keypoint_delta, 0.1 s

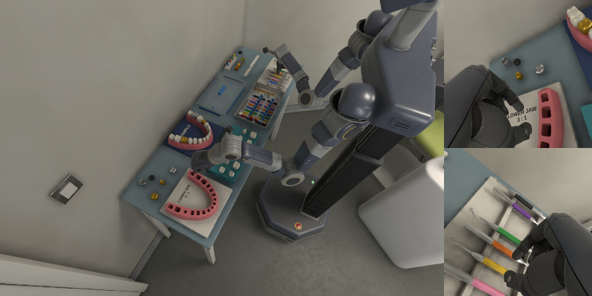R 355 959 1174, 0 100 1, 49 -1 87, 7, tips 15 31 125, 15 62 125, 7 43 74, -10 40 66, -22 39 60. L -76 851 450, 0 100 0, 98 0 -21, 8, tips 15 -31 124, 15 -63 125, 6 -44 75, -10 -40 66, -21 -39 60. Base. Camera 1025, 0 84 54, 100 0 0

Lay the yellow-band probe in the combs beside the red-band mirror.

R501504501502500503497500495t500500500i500500500m500500499r500500500l500500500 L500500500504500499495500501t500501501i499499500m500500500l500500500 B500500500
